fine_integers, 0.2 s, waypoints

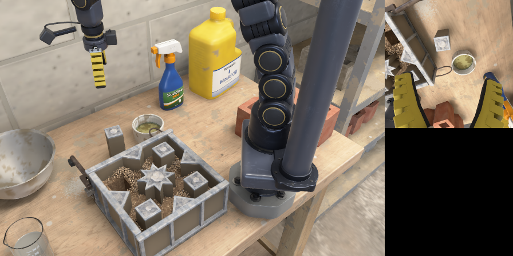R 389 -86 265, 0 0 -100, 28 -96 0, 72. Camera 102 594 703, 9 -75 -65, -99 -12 0
38925,-8609,26492,-31072,-4452,72,7161

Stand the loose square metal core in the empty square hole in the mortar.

38646,-7936,21392,-30746,-6341,75,6653
